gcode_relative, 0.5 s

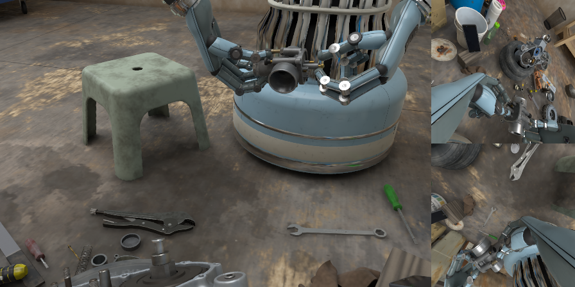R 405 -84 359, -12 99 1, -18 -1 -98, 27, tips 17 71 126, 25 115 126, 6 115 126, -11 107 122, -28 110 106. L 415 23 370, -11 -98 -16, -65 -5 75, 18, tips 16 -72 126, 26 -106 127, 7 -106 127, -9 -63 72, -21 -61 62. Camera 1048 31 581, -82 -26 -52, -30 95 0

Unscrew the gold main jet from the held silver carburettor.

T1 G91 G1 X0.0 Y-0.1 Z0.0 A0.0 B0.0 C0.0 S12.0
T2 G91 G1 X0.8 Y1.6 Z-0.3 A-1.0 B-57.6 C-8.8 S18.0
